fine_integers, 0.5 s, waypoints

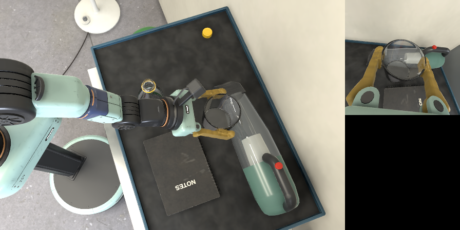R 477 289 1153, 74 50 -45, 56 -83 0, 81. Camera 449 81 1750, -11 25 -96, 90 43 1
47688,28924,115263,-23405,-7113,-14378,8135

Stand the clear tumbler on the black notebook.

46468,19119,108969,-24403,-5487,-15067,7200
